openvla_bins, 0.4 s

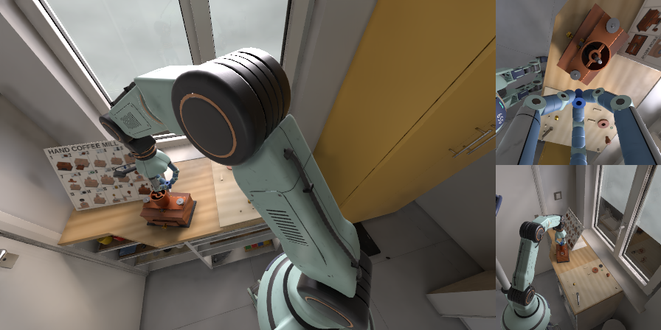R -288 65 586, 2 65 76, -4 -75 65, 13, tips 0 -13 146, 12 8 145, -14 8 146. Base. Camera 733, 0 -65 -76

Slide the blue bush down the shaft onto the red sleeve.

85 117 111 128 128 128 0 128 128 128 128 128 128 128 128 128 128 128 128
